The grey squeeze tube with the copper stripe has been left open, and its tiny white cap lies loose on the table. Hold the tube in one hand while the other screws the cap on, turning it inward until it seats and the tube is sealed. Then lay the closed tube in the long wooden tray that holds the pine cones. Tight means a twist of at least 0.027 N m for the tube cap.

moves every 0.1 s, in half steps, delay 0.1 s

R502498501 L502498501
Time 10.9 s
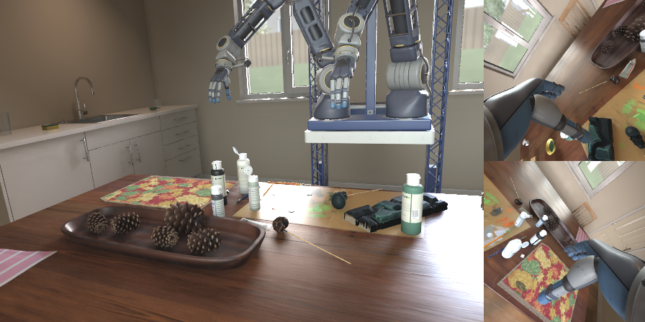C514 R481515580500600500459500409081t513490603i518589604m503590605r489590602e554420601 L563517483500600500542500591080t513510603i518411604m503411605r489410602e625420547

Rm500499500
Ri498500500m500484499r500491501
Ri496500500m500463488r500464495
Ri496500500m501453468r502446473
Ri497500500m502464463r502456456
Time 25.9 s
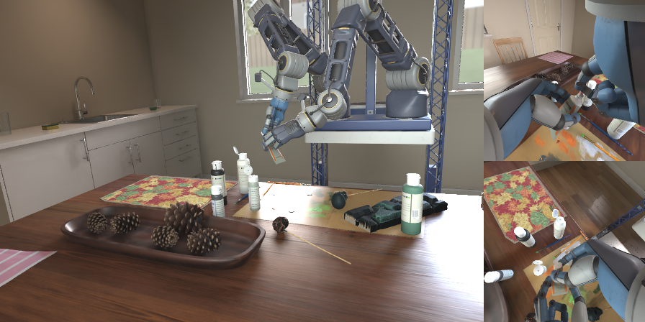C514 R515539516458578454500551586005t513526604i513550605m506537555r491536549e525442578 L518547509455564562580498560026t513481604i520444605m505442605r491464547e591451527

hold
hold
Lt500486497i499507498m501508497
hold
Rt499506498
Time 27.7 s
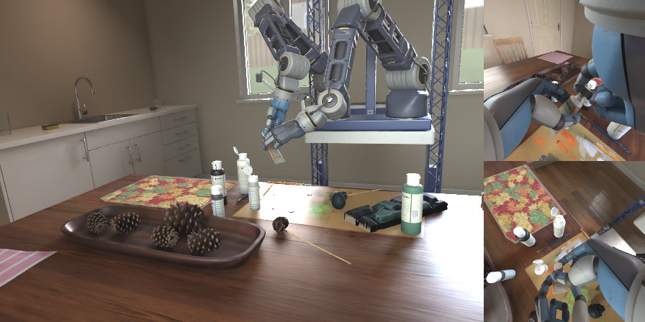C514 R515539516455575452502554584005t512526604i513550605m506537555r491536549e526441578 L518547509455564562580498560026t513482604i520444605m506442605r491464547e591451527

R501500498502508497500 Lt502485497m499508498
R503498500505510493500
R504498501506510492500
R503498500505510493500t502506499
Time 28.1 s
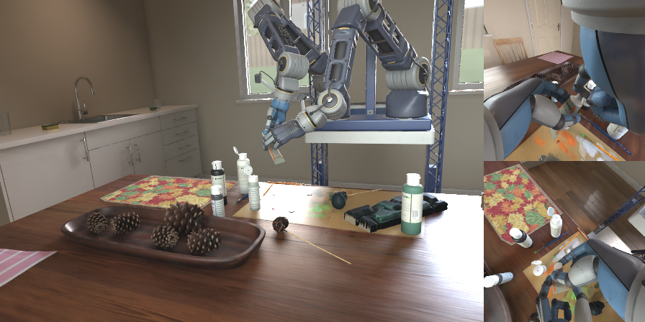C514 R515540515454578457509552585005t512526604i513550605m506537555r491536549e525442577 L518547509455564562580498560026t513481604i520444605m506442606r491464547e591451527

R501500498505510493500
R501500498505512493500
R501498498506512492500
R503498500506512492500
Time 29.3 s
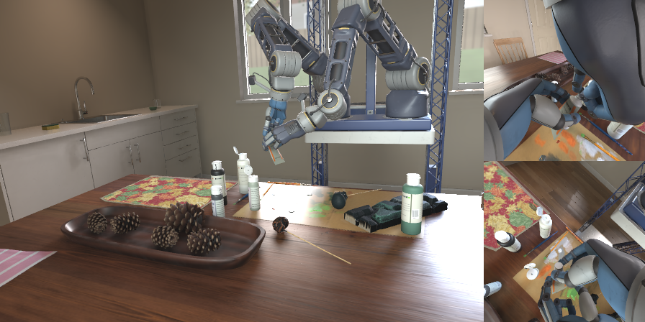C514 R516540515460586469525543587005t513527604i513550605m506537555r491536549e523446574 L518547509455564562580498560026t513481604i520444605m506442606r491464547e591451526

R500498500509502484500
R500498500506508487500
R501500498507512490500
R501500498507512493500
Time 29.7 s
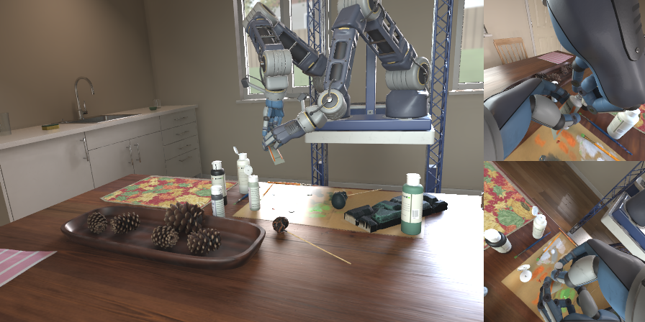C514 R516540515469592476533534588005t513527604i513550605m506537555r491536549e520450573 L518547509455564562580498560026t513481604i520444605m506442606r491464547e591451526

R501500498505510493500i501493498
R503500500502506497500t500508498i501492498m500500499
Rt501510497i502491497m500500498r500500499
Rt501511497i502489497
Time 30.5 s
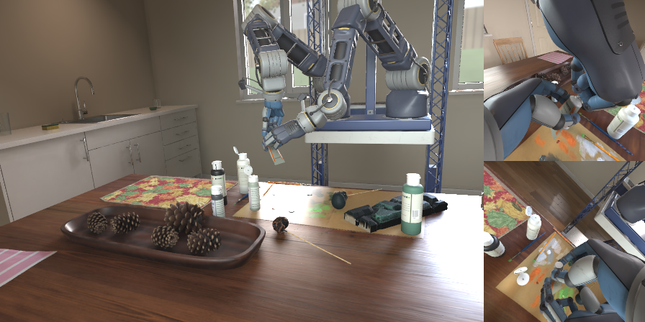C514 R516540515471594481539530587004t513528604i514550605m506537553r491536547e519452571 L518548509455564562580498560026t512481604i520444605m505442606r491464547e591451526

R502496501500504497500e492510501
R502496501501506496500
R500498500502508494500 Lt503485497i499506499m499508497
R500498500503510492500t501509497i501491497
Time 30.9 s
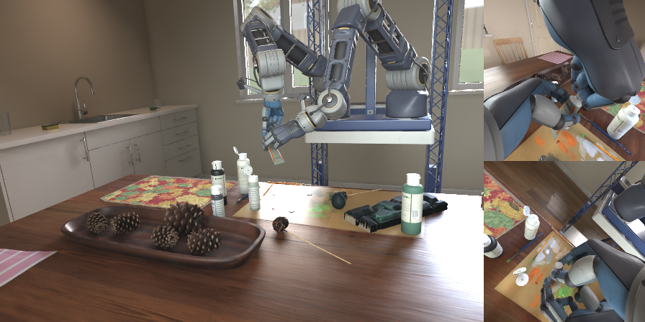C514 R516539515472594482542529586004t513527604i514550605m506537553r491536547e518453572 L518547509455564562580498560026t512481604i520444605m505442606r491464547e591451526

R501500498506512492500t500505498i500495498
R501500498506514492500r500500501
R503500500506514492500t501507498i501494498m500500501
R503500500505510493500t501508498i501492498
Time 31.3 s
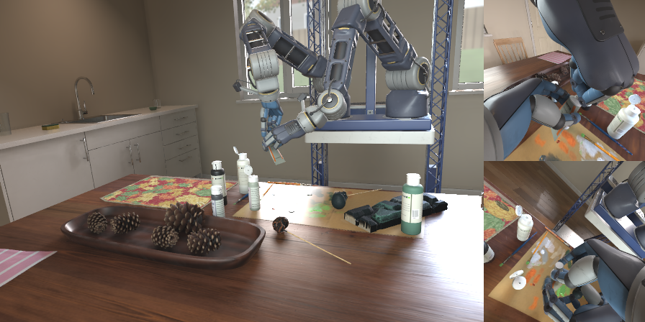C514 R516540514476596488551523583005t513527604i513551605m506537553r491536547e516456570 L518547509455564562580498560026t513481605i519444605m505442606r491464547e591451526

R503500500502506497500t501507498i501493498
Rt500508498i501492497
Rt500509498i501490497m500500499r500500499
Rt500510497i502489496
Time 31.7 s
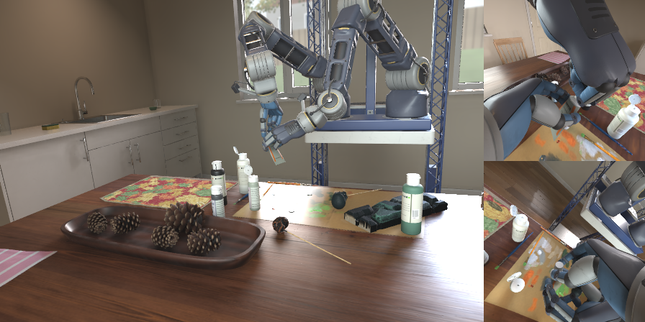C514 R516540514479597491556520580004t513527604i513551605m506537554r491536548e516457570 L518548509455564562580498560026t513481605i519444605m505442606r491464547e591451526

Rt500512496i502488496
Rt500513495i502486495
hold
R500498503t501513496
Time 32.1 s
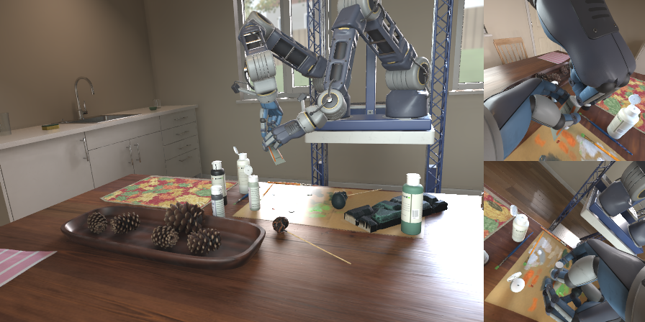C514 R516540514479597491556520580004t513528604i513550605m506537553r491536547e516457570 L518548509455564562580498560026t513481605i519444605m505442606r491464547e591451526

R499494504
R499494504498492503500
R501496506494482508500t500509497i501491497
R502498504490476510500t500505499i501494499
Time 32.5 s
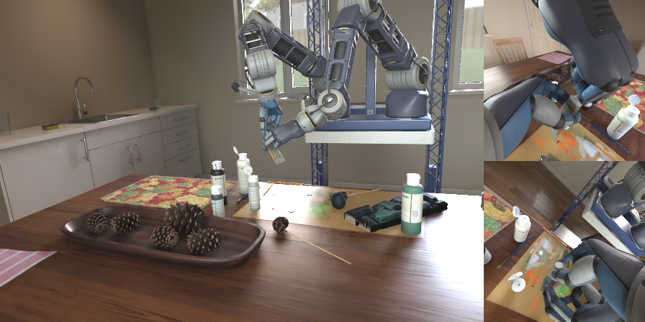C514 R515539515477597489553522582004t513527604i513550605m506537553r491536547e516456570 L518547509455564562580498560026t514481605i519444605m505442606r491464547e591451527

R502498504487472511500r500500501 Lt500485496
R502498504489468512500m499500501
R501500506489468512500i501493498
R502500504487468511500
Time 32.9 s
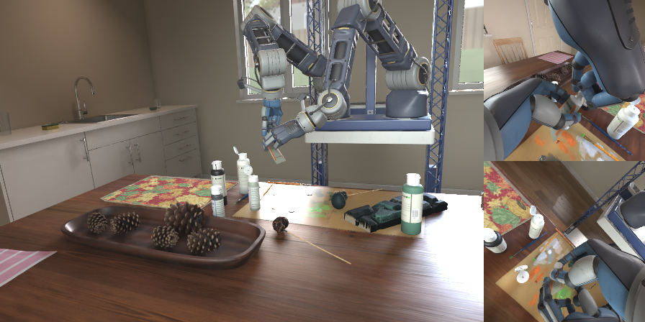C514 R515539515474594477534531589005t513527604i513551606m506537553r491536548e518452573 L518547509455564562580498560025t514481605i519444605m505442606r491464547e591451527

R502498504487470511500
R501498506488470514500
R501500506489470512500e505488521
R500500503490474510500
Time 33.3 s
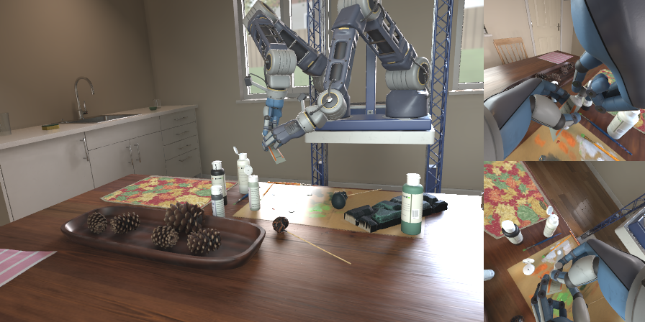C514 R515539515473588461507542590005t512526604i513550606m505537554r491536548e520448578 L518547509455564562580498560026t514481604i519444605m505442606r491464547e591451526

R500498503491480509500
R500498503495488504500
Lt499485496
hold
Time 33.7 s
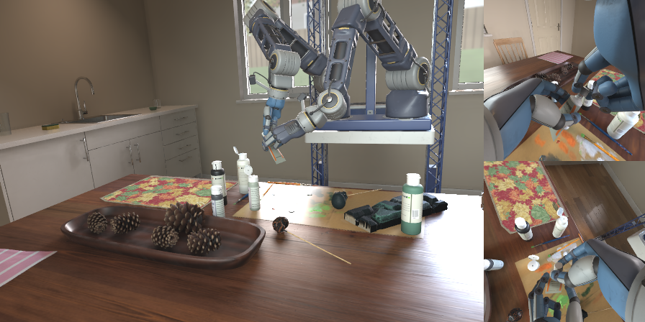C514 R515539515474585453494547588005t512526604i513550606m505537554r491536548e521446581 L518547509455564562580498560026t514481604i519444605m505442606r491464547e591451527

hold
hold
R500496503
R500496503499500502500
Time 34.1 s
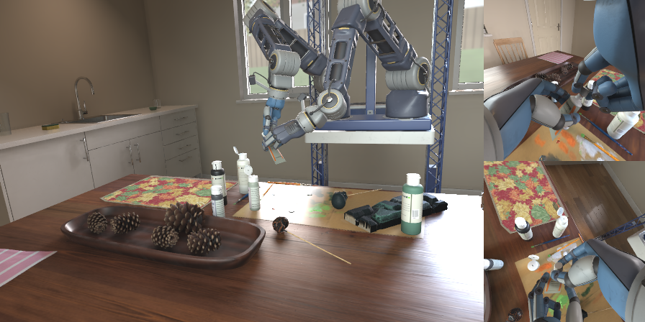C514 R515539515475585453494547588005t512526604i513550606m505537554r491536548e521446581 L518547509455564562580498560026t512481604i519444605m505442606r491464547e591451527

R499498504495504504500
R499500504490508503500
R499500504
R500498503497502500500
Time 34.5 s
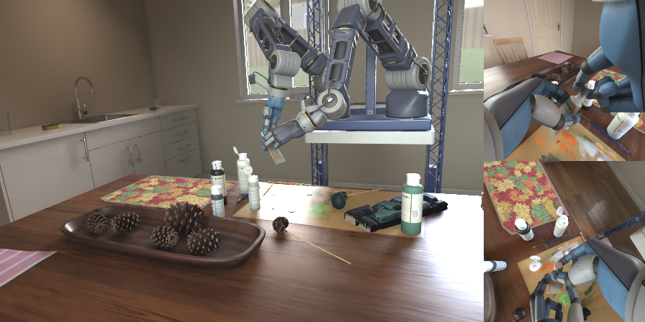C514 R514539516472583451495550587005t512526604i513550606m505537554r491536548e521445582 L518547509455564562580498560026t512481604i519444605m505442606r491464547e591451527

R502498501
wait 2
R503500500499502502500
R503502500497504505500
R504500501497504505500
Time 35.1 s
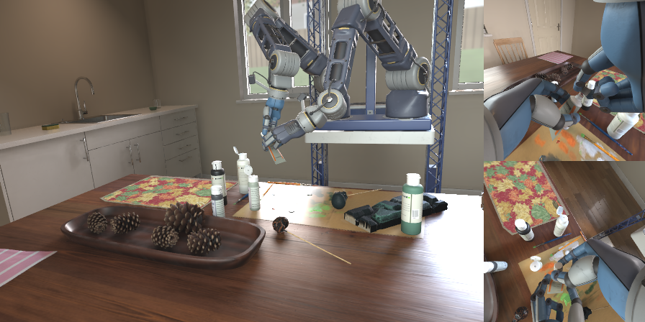C514 R514540515471582450497551586005t512526604i513550606m505537554r491536548e521445583 L518547509455564562580498560026t512481604i519444605m505442606r491464547e591451527

R503500502498504503500
hold
hold
hold
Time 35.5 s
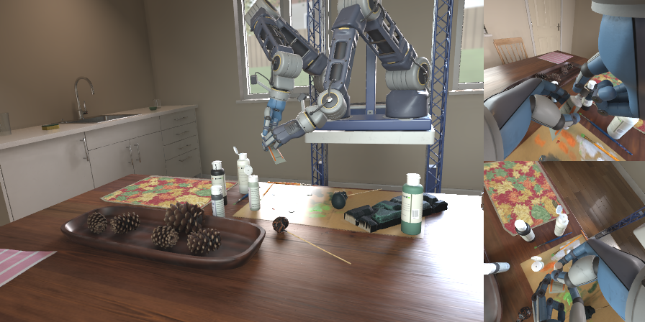C514 R515540515467580450497552585005t512526604i513550606m505537554r491536548e522444582 L518547509455564562580498560026t512481604i519444605m505442606r491464547e591451527

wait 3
R503498502
hold
hold
R503498500503502500500
R503498500504504498500
R503500500502504497500
R502500501502506497500
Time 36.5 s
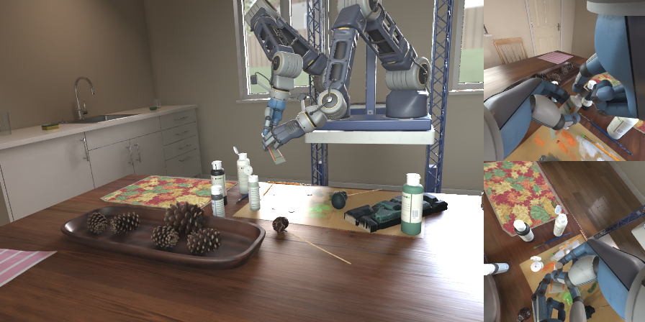C514 R515540515467581451499551586005t512526604i513550606m505537554r491536548e522444581 L518547509455564562580498560026t512481604i519444605m505442606r491464547e591451527

R503498500502506497500
R503498500502506497500
R503500500502504497500
R503500500502504497500
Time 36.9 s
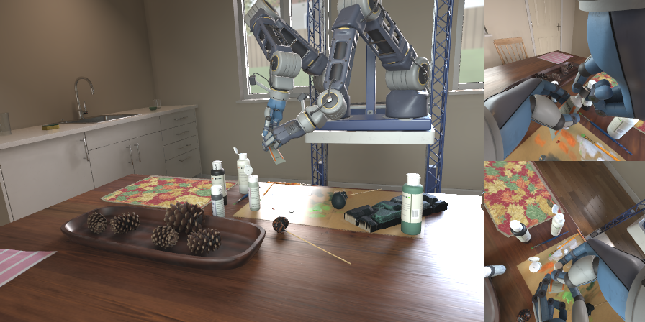C514 R515540515467583454504550587005t512526604i513550606m505537554r491536548e522445580 L518547509455564562580498560026t512481604i519444605m505442606r491464547e591451527

hold
hold
Lt503486497i500507498
Rt501507498m500500501r500500501
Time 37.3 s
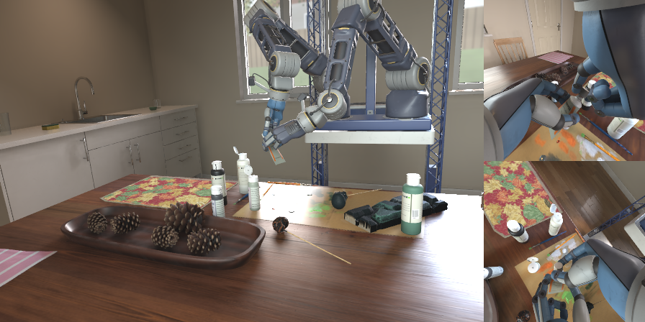C514 R515540515468584456506548587005t512526604i513550606m505537554r491536548e521446580 L518547509455564562580498560025t511481604i519444605m505442606r491464547e591451526

Rt501509497i501492497
Rt501510497i501491497m500500499r500500499
Rt502512496i502489496
R500498503500502500500t502513496i502487495
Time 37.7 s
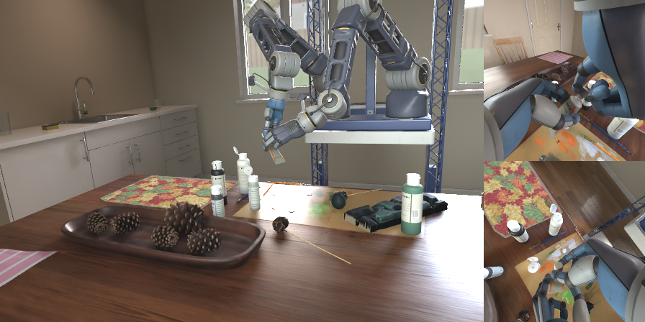C514 R515540515468584456506548587004t513527604i513550605m505537554r491536548e521446580 L518547509455564562580498560025t512481604i520444605m505442606r491464547e591451526

R500498503501504498500
R500498503502506497500t501511497i502489496
R502498501502506497500t500507498i501494498
R503498502502504497500t500506499i501495499
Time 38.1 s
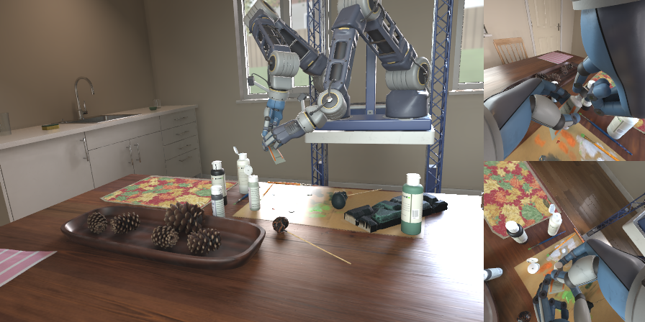C514 R515540515468584457509548587004t513527604i513550605m505537553r491536547e521446579 L518547509455564562580498560026t513481604i520444605m505442606r491464547e591451527

R502500501502504497500m500500501r500500501
R502500501502506497500
R503498500502506497500
R503498500502506497500
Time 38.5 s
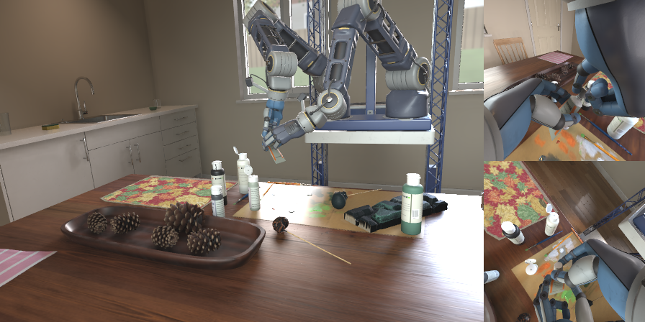C514 R515541515468586460514546588005t513527604i513551606m505537554r491536548e520447579 L518547509455564562580498560026t513481604i520444605m505442605r491464547e591451527

R502498501502504497500
hold
R502498501501502498500
hold
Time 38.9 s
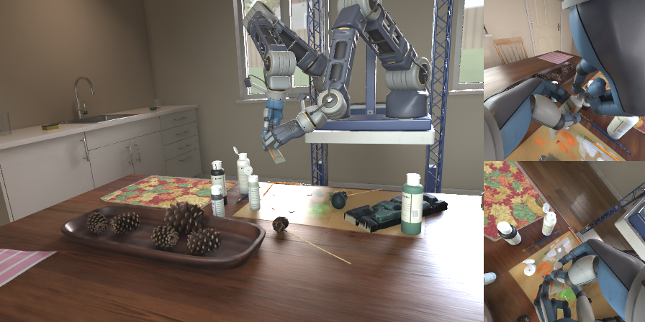C514 R515541515469587462517544588005t513527605i513551606m505537554r491536548e520448578 L518547509455564562580498560026t513481604i520444605m505442605r491464547e591451527

hold
hold
R502500501501504498500
R503500500502508497500
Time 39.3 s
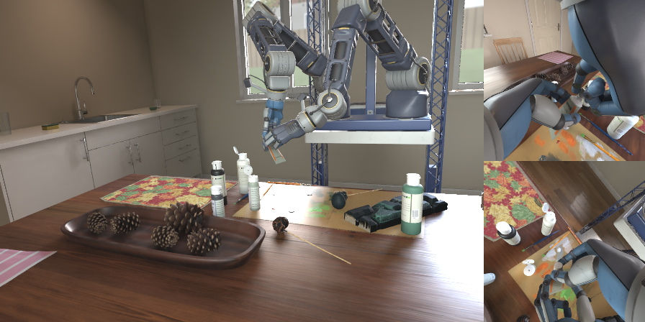C514 R515541515469588463518543588005t513527605i513551606m505537554r491536548e520448578 L518547509455564562580498560026t513481604i520444605m505442605r491464547e591451527

R504502498505510493500
R504502498504514491500
R502500497506520487500
R502498497510524485500e484528484
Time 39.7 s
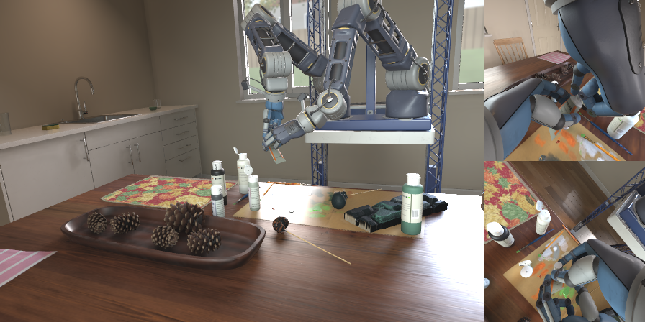C514 R516541515471590468527540587005t513527605i513551606m505537554r491536548e519450576 L518547509455564562580498560026t513482604i520444605m505442605r491464547e591451527

R502498497516528482500
R500498497518534478500
R498498496519538477500
R500498497520540475500
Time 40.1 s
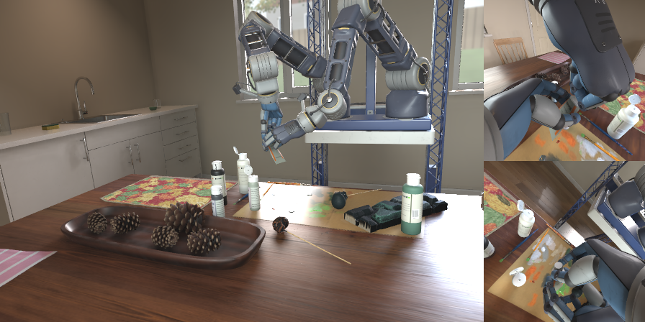C514 R516541514480597486554523581005t513527605i513551606m505537554r491536548e515457572 L518547509455564562580498560026t513482604i520444605m505442605r491464547e591451527

R498498496521542473500
R497498498521542473500
R497498498521540473500t501507498i500493498
R497500498521540473500t501506498i500494498
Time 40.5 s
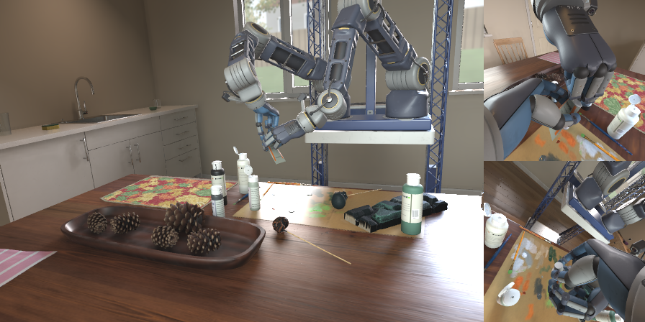C514 R515541514498600505578498562005t513527605i513551606m505537554r491536548e512466567 L518547509455564562580498560026t513482604i520444605m505442605r491464547e591451527

R497500498521542473500i501494498m500500501
R496500499521542473500
R496500499521540473500
R497502500521540473500
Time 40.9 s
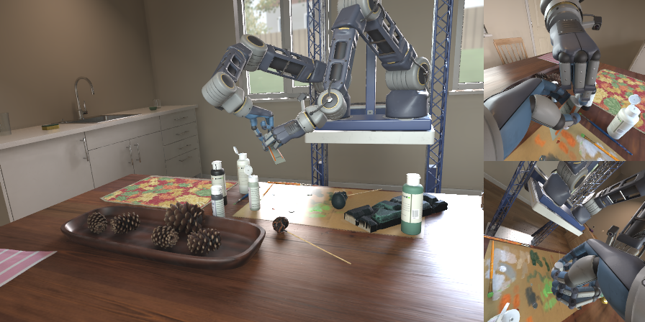C514 R515541513522596518590473533004t513527604i513551606m505537555r491536548e509476565 L518547509455564562580498560026t513481604i520444605m505442605r491464547e591451527

R497502500521540473500
R497500500521542473500
R497502500521542473500t501506498i500493498
R496502502520542472500
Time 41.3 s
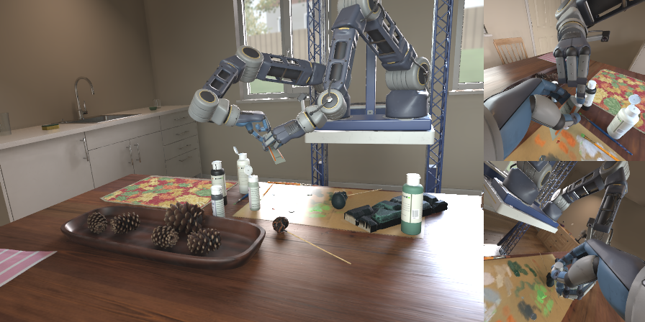C514 R515541513547585523588452499004t513527604i513551606m505537555r491536548e505485566 L518547509455564562580498560026t513481604i520444605m505442605r491464547e591451527

R496502502520540472500i501494498
R498502503521540473500
R498502503521542473500
R498502503521542473500t501505499
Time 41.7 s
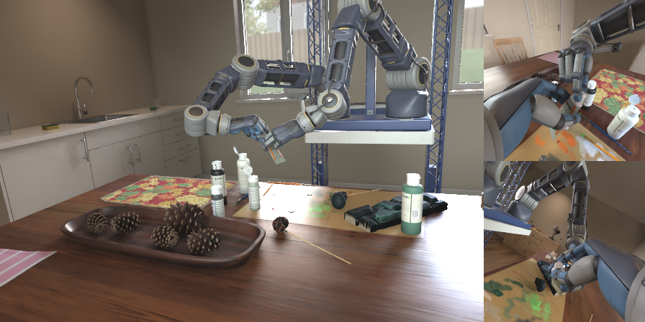C514 R514542513570570517570438465004t513527604i513551606m505537555r491536548e502491573 L518547509455564562580498560026t513481604i520444605m505442605r491464547e591451527

R499504504521540473500e486520554
R499502504521540473500
R498502506521542473500
R499502504520538475500
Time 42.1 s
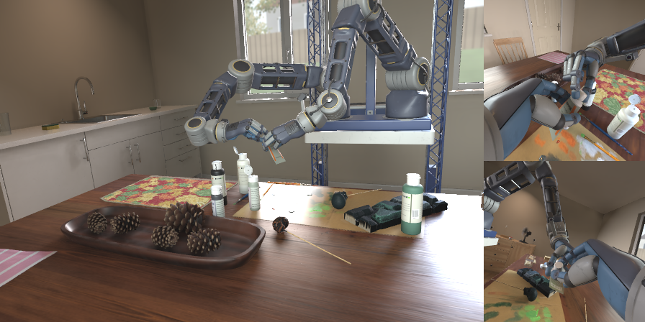C514 R514542513585552503542435437005t513527604i513551605m505537555r491536548e499495584 L518547509455564562580498560026t513481604i520444605m505442605r491464547e591451527

R502502504512524484500
hold
R502498501
R502498501500500500500
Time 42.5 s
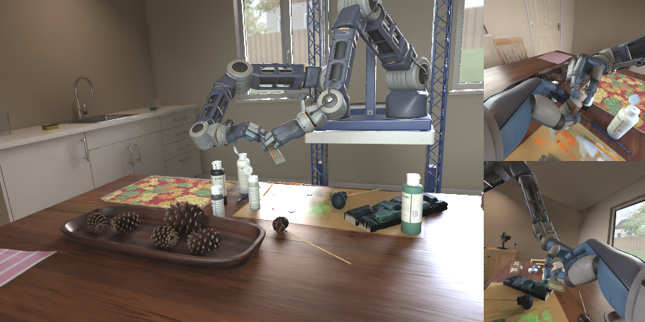C514 R514542514590543493525437427005t513527604i513551605m505537555r491536548e498495592 L518547509455564562580498560026t513482604i520444605m505442605r491464547e591451527

hold
hold
R502498501t500504499i500495499
Rt500501500i500498500
Rt500499500i500501500 Li498507498m501507498
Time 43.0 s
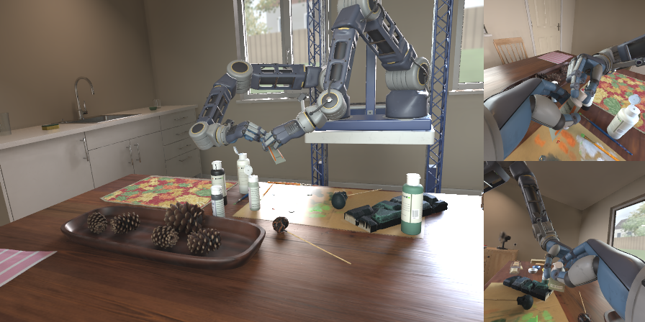C514 R514542514590543493525437427005t513527604i513551606m505537555r491536548e498495592 L518547509455564562580498560026t513481604i520444605m505442605r491464547e591451527

Rt500497500i500503500
Rt500495500i500505500
Rt500492500i500509499m500499503r500499503
Rt500495500i500507499r500499504
Ri499504500r500499505
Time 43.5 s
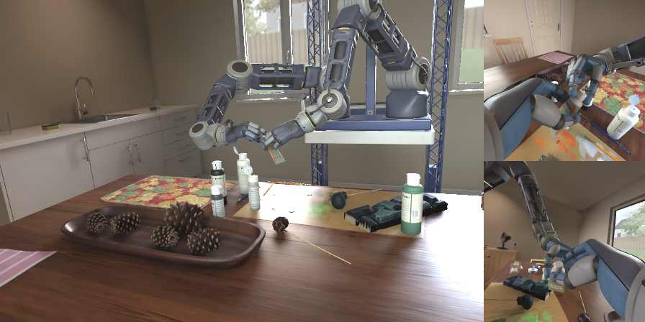C514 R514542514590543494525437427012t513522604i513556606m505537556r491536549e498495592 L518547509455564562580498560026t513481604i519444605m506442606r491464547e591451527

Rm500500505r500499504
Rr500499503
Rm500500502
R499492504m500501502r500500501
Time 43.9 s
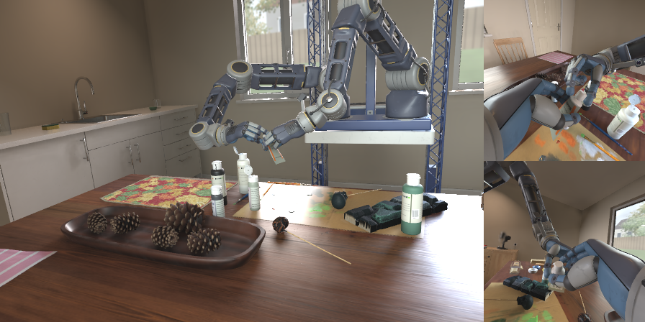C514 R514542514590543494525437427017t513519604i512561606m505536561r492534554e498495592 L518547509455564562580498560026t513481604i519444605m506442606r491464547e591451527

R497488508r500500501
R492480514500502503500
R490474517498504506500
R492474519493514517500
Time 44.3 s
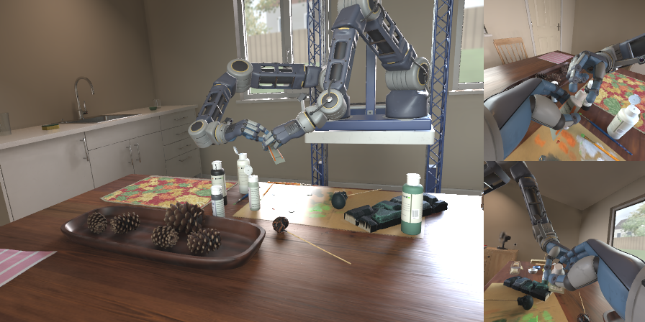C514 R513541514590544493525437427017t513519604i512561606m505537562r492534555e498494593 L518547509455564562580498560026t513481604i519444605m506442606r491464547e591451527

R496478517489524529500
R501482516488534538500
R505486513486538544500
R506490512485538546500
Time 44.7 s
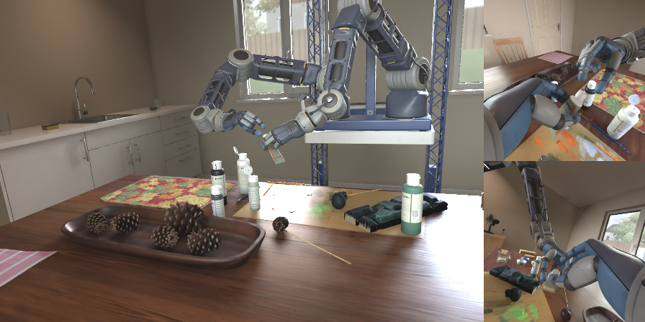C514 R511536518577559475525437427017t513519604i512561606m505537563r492534555e500482605 L518547509455564562580498560026t513481604i519444605m506442606r491464547e591451527

R506490509486536544500
R504492508490528532500
R504494505493518520500
R503498502497508510500
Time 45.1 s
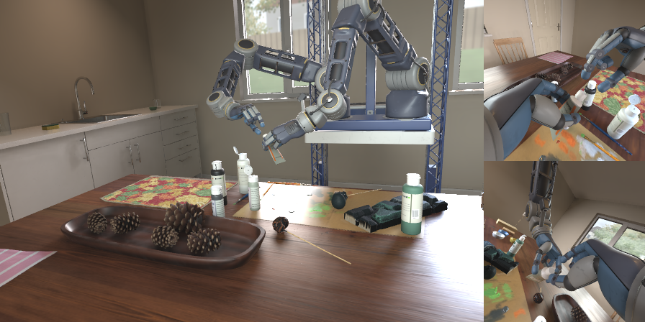C514 R511535519547574453526437426017t513519604i512561606m505537563r492534555e506473621 L518547509455564562580498560026t513481604i519444605m506442606r491464547e591451527

R502498501
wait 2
Rt500499500
Rt499496501i501504501m500500503
Rt499488502i502513501m499502517
